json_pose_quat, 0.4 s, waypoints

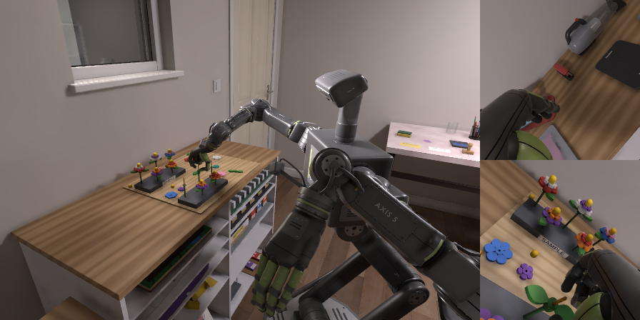R 510 -294 111, 2 -3 -100, 81 -58 4, 16, tips 17 25 106, 17 69 108, 6 43 74, -10 40 66, -21 39 59. L 336 455 236, 0 0 -100, -77 -64 0, 96, tips 15 12 123, 21 -106 124, 4 -106 125, -13 -107 122, -28 -104 102. Base. Camera 449 826 637, -10 -91 -40, -99 10 1
{"right": {"position": [0.510, -0.294, 0.111], "rotation": [0.018, 0.889, 0.457, 0.003], "gripper": 0.016, "thumb": [0.017, 0.025, 0.106], "index": [0.017, 0.069, 0.108], "middle": [0.006, 0.043, 0.074], "ring": [-0.010, 0.040, 0.066], "little": [-0.021, 0.039, 0.059]}, "left": {"position": [0.336, 0.455, 0.236], "rotation": [0.001, -0.906, 0.424, 0.000], "gripper": 0.096, "thumb": [0.015, 0.012, 0.123], "index": [0.021, -0.106, 0.124], "middle": [0.004, -0.106, 0.125], "ring": [-0.013, -0.107, 0.122], "little": [-0.028, -0.104, 0.102]}, "base": [0.000, 0.000, 0.000]}

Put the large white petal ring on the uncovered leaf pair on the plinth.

{"right": {"position": [0.497, -0.353, 0.141], "rotation": [0.016, 0.907, 0.421, 0.002], "gripper": 0.029, "thumb": [0.016, 0.016, 0.107], "index": [0.016, 0.078, 0.107], "middle": [0.006, 0.043, 0.073]}}
